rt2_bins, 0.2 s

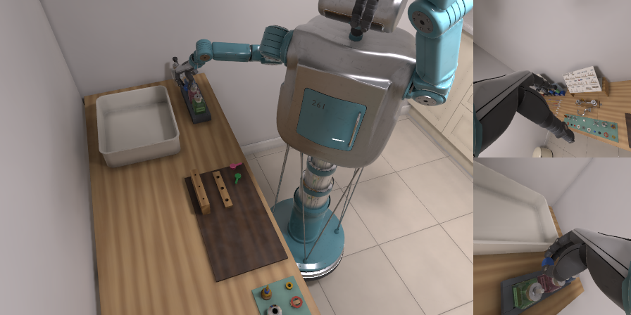R -9 -671 184, 1 1 -100, 2 -100 -1, 16, tips 15 31 124, 24 61 125, 7 64 125. L 415 60 867, 19 0 -98, -98 0 -19, 96, tips 15 12 123, 21 -106 124, 4 -106 125. Base. Camera 1007 134 1133, -59 -31 -75, -47 88 0

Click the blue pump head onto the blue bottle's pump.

0 92 106 132 127 127 100 251 128 128 128 128 128 128 128 128 128 128 128 128 128 128 128 0 128 128 128 128 128 128 128 128 128 128 128 128
